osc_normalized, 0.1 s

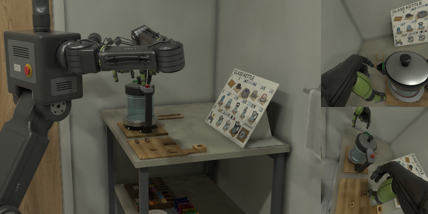R 378 -165 270, -1 1 -100, 84 54 0, 27, tips 15 26 124, 23 68 125, 6 68 125, -10 40 66, -22 39 59. L 530 154 227, 5 -31 -95, -100 4 -7, 55, tips 16 1 124, 15 -94 125, 6 -44 74, -10 -40 66, -21 -39 60. Base. Camera -841 -1546 623, 67 71 -24, 73 -69 0

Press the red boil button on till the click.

[0.000, 0.000, 0.000, 0.000, 0.000, 0.000, 0.44, 0.000, 0.000, 0.000, 0.000, 0.000, 0.000, 0.000, 0.000, 0.000, 0.000, 0.000, 0.000, 0.000, 0.000, 0.000, -0.031, -0.006, -0.005, -0.003, -0.014, 0.112, -0.15, 0.000, 0.000, 0.000, 0.000, 0.000, 0.000, 0.000, 0.000, 0.000, 0.000, 0.000, 0.000, 0.000, 0.000, 0.000, 0.000, 0.000, 0.000]
